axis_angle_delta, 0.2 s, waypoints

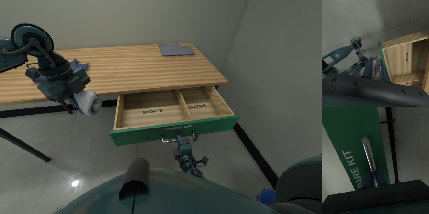R 411 -147 696, 97 0 -24, -24 0 -97, 12. L 428 194 944, -7 -12 -99, 87 -50 0, 15. Base. Head -9 46. Camera 110 -12 1240, 69 -11 -72, -15 -99 0

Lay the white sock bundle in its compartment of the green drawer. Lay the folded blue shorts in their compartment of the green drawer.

right position: -1.5 0.2 -0.1; rotation: 0.72 0.69 -0.01 0.5; gripper: 0.0
left position: -0.1 0.0 0.0; rotation: -0.95 0.29 0.10 0.7; gripper: 0.8
base: 0.0 0.0 0.0
head: 0.0 -0.2
